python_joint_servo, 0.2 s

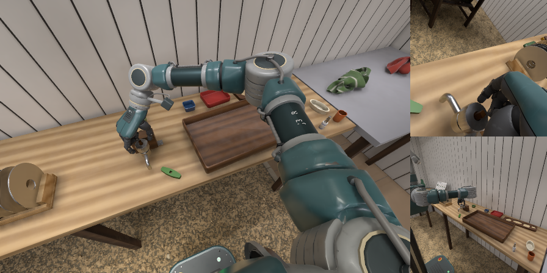R joints 89 22 -99 79 126 -67 -73, 511 55 107, 0 -1 -100, -49 87 -1, 36, tips 15 12 124, 15 82 125, 6 44 74, -10 40 66, -22 39 59. Torso joints 683. Base. Head -21 52. Camera 125 -29 577, 57 -22 -79, -36 -93 0
arm.servo_j([1.557, 0.393, -1.724, 1.384, 2.193, -1.168, -1.271])
arm.gripper.move(0.036)
arm.move_thumb(0.015, 0.012, 0.124)
arm.move_index(0.015, 0.082, 0.125)
arm.move_middle(0.006, 0.044, 0.074)
arm.move_ring(-0.010, 0.040, 0.066)
arm.move_little(-0.022, 0.039, 0.059)
torso.move(0.683)
base.move(0.000, 0.000, 0.000)
head.move(-0.367, 0.909)

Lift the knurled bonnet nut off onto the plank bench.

arm.servo_j([1.637, 0.494, -1.841, 1.602, 2.060, -0.815, -0.770])
arm.move_thumb(0.015, 0.011, 0.124)
arm.move_ring(-0.010, 0.041, 0.065)
arm.move_little(-0.021, 0.039, 0.059)
torso.move(0.684)
